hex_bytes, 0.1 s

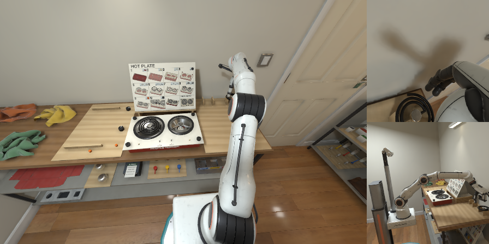R 390 507 831, 1 100 1, 73 -1 68, 112, tips 22 0 176, 33 133 178, 9 134 178, -14 57 94, -30 56 84. Base. Head -5 45. Camera 621, 0 71 70, 100 0 0

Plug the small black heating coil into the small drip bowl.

8067F98018008008002CC800800800800800800800800800800800800800800800800800800800800
